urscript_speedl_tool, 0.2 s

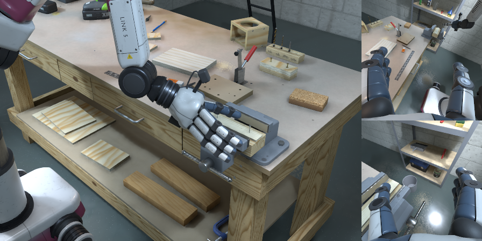R 106 506 712, 87 46 -20, -19 -7 -98, 126, tips 0 -76 145, 23 74 147, 0 74 146, -23 74 147. L -405 353 1290, 83 38 -40, -38 -13 -91, 126, tips 0 76 145, 23 -74 147, 0 -74 147, -23 -74 147. Camera 688, -1 56 83, 100 1 0

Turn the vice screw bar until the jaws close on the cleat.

speedl(in_tool([-0.008, 0.086, 0.008, 0.29, 0.08, -0.10]), a=5) # right
rq_move(0) # right
set_thumb([0.000, 0.000, 0.000]) # right
set_index([0.000, 0.000, 0.000]) # right
set_middle([0.000, 0.000, 0.000]) # right
set_ring([0.000, 0.000, 0.000]) # right
speedl(in_tool([0.000, 0.000, 0.000, 0.00, 0.00, 0.00]), a=5) # left
rq_move(0) # left
set_thumb([0.000, 0.000, 0.000]) # left
set_index([0.000, 0.000, 0.000]) # left
set_middle([0.000, 0.000, 0.000]) # left
set_ring([0.000, 0.000, 0.000]) # left
